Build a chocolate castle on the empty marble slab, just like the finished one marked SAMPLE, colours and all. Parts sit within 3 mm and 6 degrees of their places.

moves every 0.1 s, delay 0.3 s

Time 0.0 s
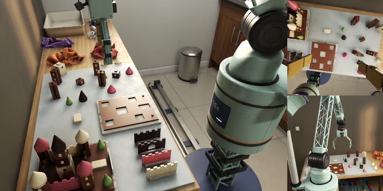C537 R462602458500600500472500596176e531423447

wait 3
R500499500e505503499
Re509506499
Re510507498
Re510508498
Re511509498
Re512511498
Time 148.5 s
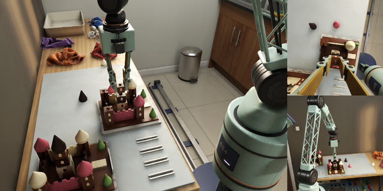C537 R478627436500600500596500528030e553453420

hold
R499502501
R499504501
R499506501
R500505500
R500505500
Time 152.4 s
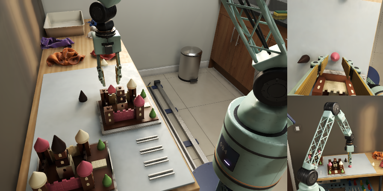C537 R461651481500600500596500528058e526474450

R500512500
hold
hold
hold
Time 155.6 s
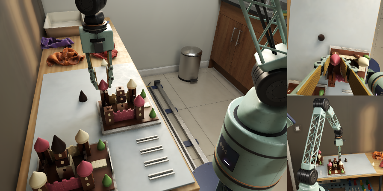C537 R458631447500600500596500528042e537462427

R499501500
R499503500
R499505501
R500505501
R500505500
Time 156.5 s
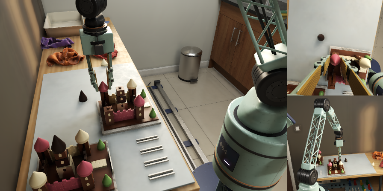C537 R458634448500600500596500528042e535463428

hold
hold
hold
R500500500
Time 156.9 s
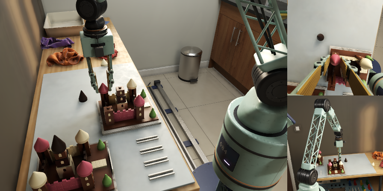C537 R458636448500600500596500528042e534463428

hold
hold
hold
R500500500500500500514
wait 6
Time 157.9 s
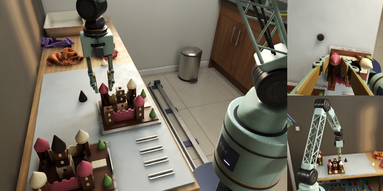C537 R458636448500600500596500528056e534463428

hold
R500491500
R500482500
R499472500
R494469502500500500497
R486477507
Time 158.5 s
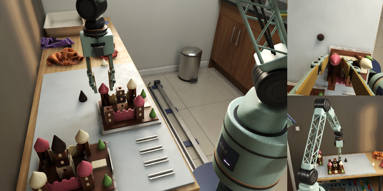C537 R458633448500600500596500528056e537462427

R477493512
R468511516
R463522519
R460529521
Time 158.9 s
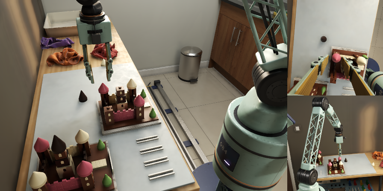C537 R453622449499600500596501528053e538461427

R462531520
R467531517
R473530513
R484523508
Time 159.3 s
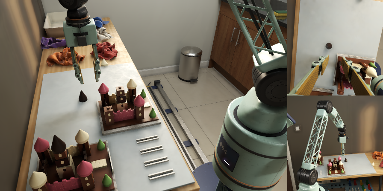C537 R437632457502600499596499528053e521473434

R493516504
R498507501
hold
hold
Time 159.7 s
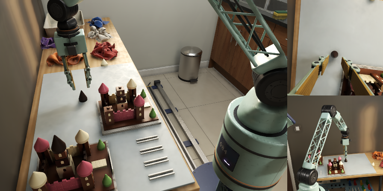C537 R428643462502600499596498528053e512482438

hold
R500506501
R500512502
R500522501
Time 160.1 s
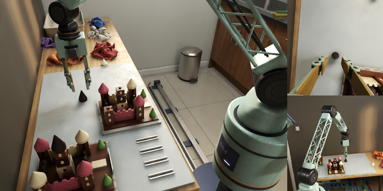C537 R427644462500600500596500528053e512481437

R500528500
R500528500
R500522500
R500513500
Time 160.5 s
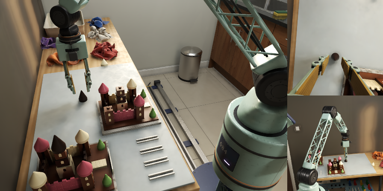C537 R427651463500600500596500528053e508485439

R500507500
R501503500
hold
R500500500
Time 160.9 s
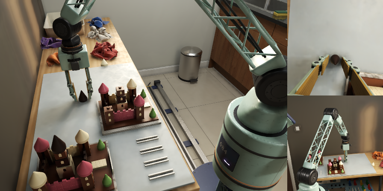C537 R427660463500600500596500528053e504489440

R500500500500500500483
hold
hold
hold
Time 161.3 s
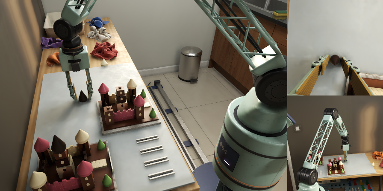C537 R427660463500600500596500528053e504489440

hold
hold
hold
hold
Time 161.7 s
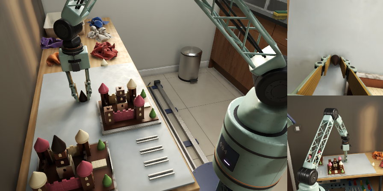C537 R427660463500600500596500528038e504489440

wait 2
R500492500
R500480500
R500463500
R500451500
R504447498
R509451495
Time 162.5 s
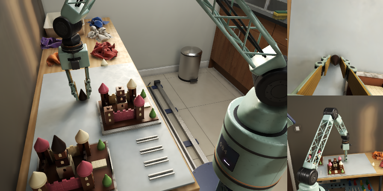C537 R428654463500600500596500528038e509484439

R521459488
R534465482
R543473477
R549480474
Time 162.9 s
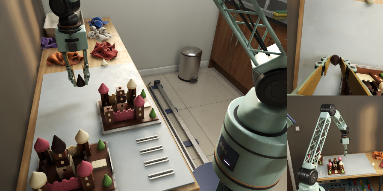C537 R430632461499600500596501528038e522472434

R552484472
R552485472
R550486473
R547487475
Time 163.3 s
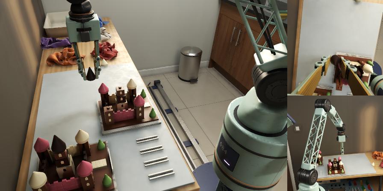C537 R450621451498600501596502528038e541459426

R539493480
R529500484
R517508491
R508513496
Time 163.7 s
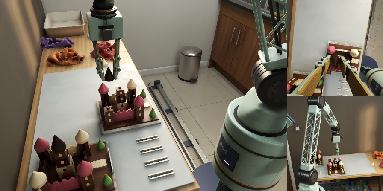C537 R471615440497600501596502528038e559450419

R502512500
R500508500
R500503500
hold
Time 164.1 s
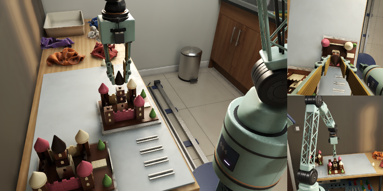C537 R478619436499600501596501528038e559450419

hold
R500500500
hold
hold
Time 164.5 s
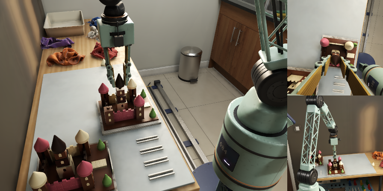C537 R478620436500600500596500528038e558451419

hold
R500500501
hold
hold
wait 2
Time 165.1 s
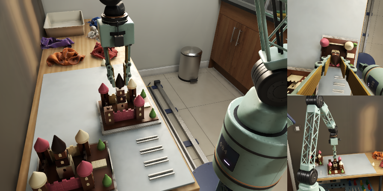C537 R478621437500600500596500528038e558451420

R500502500
R500504500
R500506500
R500506500
R500505500
R501505500
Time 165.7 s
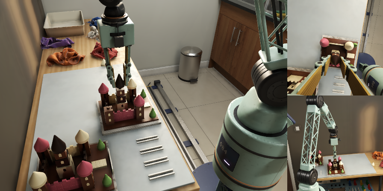C537 R478622437500600500596500528038e556451420

R501504500
hold
hold
R500500500500500500513
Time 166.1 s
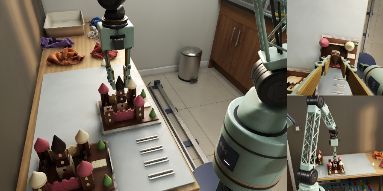C537 R478624437500600500596500528038e555452420

hold
hold
hold
hold
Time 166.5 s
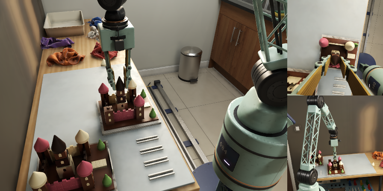C537 R478625437500600500596500528042e555452420

hold
R500491500
R499482501
R498476508
R494477518499500499506
